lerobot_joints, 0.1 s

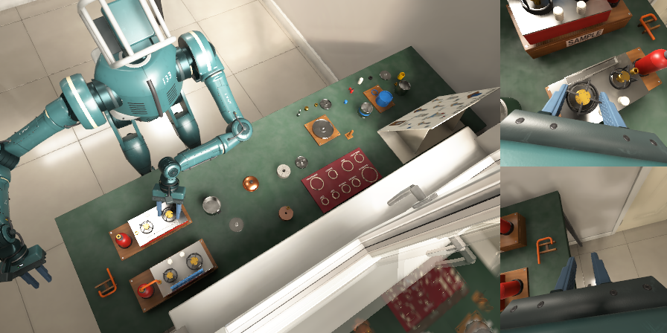R joints -5 72 20 90 -105 68 -5, 470 -579 133, 58 -1 -82, -2 -100 -1, 29. L joints 65 4 -82 96 -141 77 53, 452 -137 68, 45 -34 -82, -61 -80 0, 58. Torso joints 316. Base. Camera 826 -143 1299, -29 28 -92, 52 85 9
{"right_j1.pos": -5.5, "right_j2.pos": 72.3, "right_j3.pos": 19.6, "right_j4.pos": 89.6, "right_j5.pos": -104.6, "right_j6.pos": 67.9, "right_j7.pos": -5.2, "right_grip.pos": 26, "left_j1.pos": 65.1, "left_j2.pos": 4.1, "left_j3.pos": -81.7, "left_j4.pos": 96.5, "left_j5.pos": -141.4, "left_j6.pos": 76.7, "left_j7.pos": 52.6, "left_grip.pos": 52, "t1.pos": 315.8, "forward.pos": 0.0, "left.pos": 0.0, "turn_left.pos": 0.0}

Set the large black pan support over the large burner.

{"right_j1.pos": -5.5, "right_j2.pos": 72.3, "right_j3.pos": 19.5, "right_j4.pos": 89.6, "right_j5.pos": -104.6, "right_j6.pos": 67.9, "right_j7.pos": -5.2, "right_grip.pos": 26, "left_j1.pos": 64.9, "left_j2.pos": 4.2, "left_j3.pos": -81.9, "left_j4.pos": 96.3, "left_j5.pos": -141.7, "left_j6.pos": 76.5, "left_j7.pos": 52.6, "left_grip.pos": 49, "t1.pos": 315.8, "forward.pos": 0.0, "left.pos": -0.1, "turn_left.pos": 0.0}
